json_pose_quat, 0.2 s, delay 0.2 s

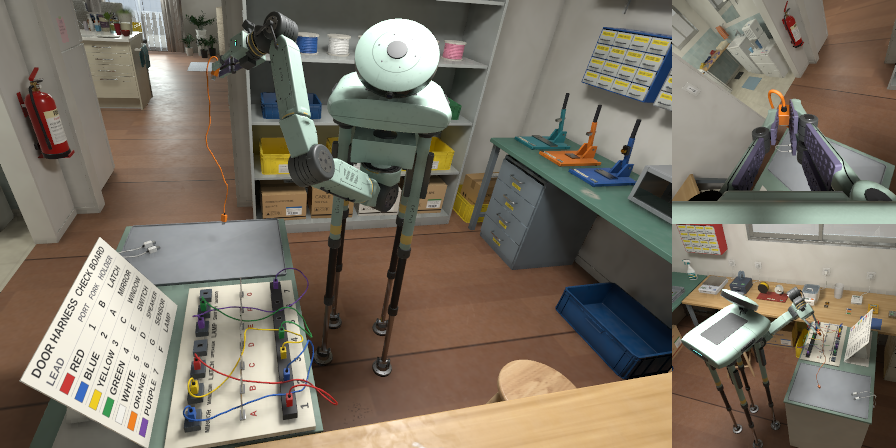R 237 -508 620, -28 -82 -50, -71 53 -47, 13. Base. Camera 1381 -20 861, -84 -8 -54, -14 99 7
{"arm": {"position": [0.237, -0.508, 0.620], "rotation": [0.310, 0.286, -0.817, 0.394], "gripper": 0.013}, "base": [0.000, 0.000, 0.000]}

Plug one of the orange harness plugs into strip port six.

{"arm": {"position": [0.227, -0.497, 0.567], "rotation": [0.318, 0.310, -0.813, 0.377], "gripper": 0.000}}
